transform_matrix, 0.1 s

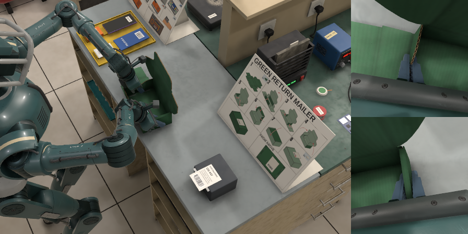R 538 -101 886, 63 2 -78, 3 -100 0, 12. L 521 93 879, 36 1 -93, 3 -100 0, 3. Base. Camera 247 -1022 2278, 21 54 -82, 93 -38 -1
right matrix: 0.778 0.033 0.627 0.538 0.025 -0.999 0.022 -0.101 0.627 -0.001 -0.779 0.886; gripper: 0.012
left matrix: 0.932 0.031 0.360 0.521 0.030 -1.000 0.010 0.093 0.360 0.002 -0.933 0.879; gripper: 0.003
base: 0.000 0.000 0.000

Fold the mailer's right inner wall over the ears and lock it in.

right matrix: 0.776 0.030 0.630 0.538 0.025 -1.000 0.018 -0.101 0.630 0.002 -0.776 0.884
left matrix: 0.955 0.033 0.294 0.521 0.032 -0.999 0.007 0.094 0.294 0.002 -0.956 0.872; gripper: 0.000
